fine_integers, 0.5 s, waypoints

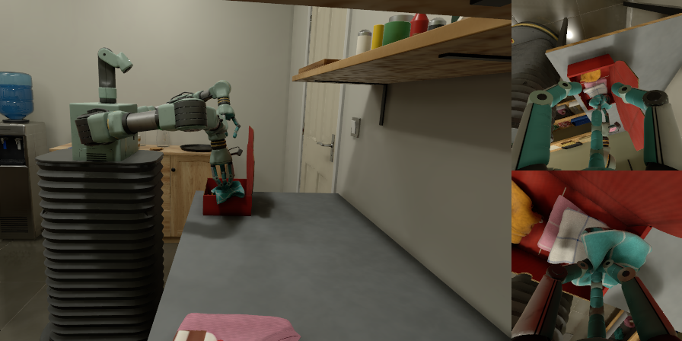R 486 -92 108, 17 0 -98, 0 -100 0, 0, tips 0 -14 147, 6 2 148, -4 2 148. L 496 242 271, 13 -37 -92, 95 30 1, 52, tips 0 34 146, 29 -17 147, -30 -17 146. Base. Camera 470 -1425 443, 10 98 -20, 99 -9 4
48608,-9235,10846,-31282,28,-2746,36,0,-1374,14727,594,177,14761,-404,220,14770,49636,24177,27103,16606,22474,-3194,5183,0,3376,14641,2949,-1680,14661,-2953,-1694,14640,0,0,0

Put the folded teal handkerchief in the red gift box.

48673,-5821,9137,-31283,29,-2748,1569,0,518,13706,-1807,-1013,13073,1897,-1054,13014,49641,24206,27093,16606,22472,-3196,5177,0,3385,14639,2945,-1745,14653,-2968,-1692,14634,-1,19,0
